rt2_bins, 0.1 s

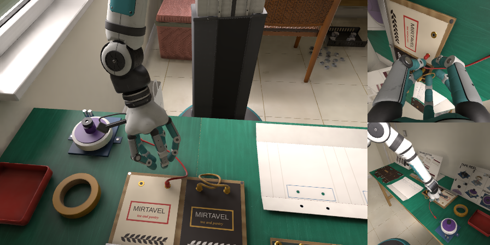R 583 -274 88, 43 22 -88, -66 74 -14, 30, tips 0 -23 147, 23 -7 146, 14 19 147, -13 19 147, -22 -7 147. Base. Camera 929 -216 615, -66 1 -76, 5 100 -3

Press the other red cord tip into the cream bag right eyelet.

0 124 127 129 121 124 122 206 128 128 128 128 128 128 128 128 128 128 128 128 128 128 128 128 128 128
